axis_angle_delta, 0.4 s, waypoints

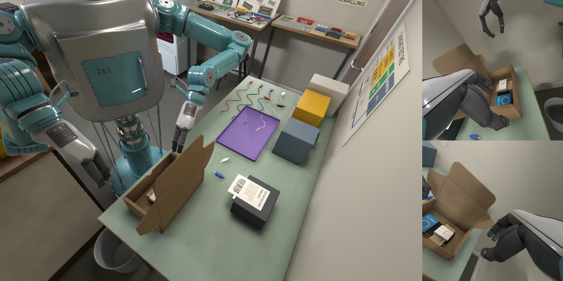R 545 -166 239, 9 3 -100, 94 34 9, 28, tips 15 23 125, 21 66 126, 4 66 126. L 463 77 134, 0 -27 -96, -78 61 -17, 69, tips 15 -5 124, 21 -89 125, 4 -88 125. Base. Camera 876 -109 644, -53 41 -74, 55 83 7

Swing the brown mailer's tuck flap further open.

right position: 1.5 5.4 4.1; rotation: 0.22 -0.78 0.59 3.2; gripper: 1.4; thumb: 0.0 0.7 0.0; index: 0.0 -0.4 0.0; middle: 0.0 -0.4 0.0
left position: -0.1 8.6 -0.7; rotation: -0.50 0.13 0.86 24.1; thumb: 0.0 0.0 0.0; index: 0.0 0.0 0.0; middle: 0.0 0.0 0.0
base: 0.0 0.0 0.0
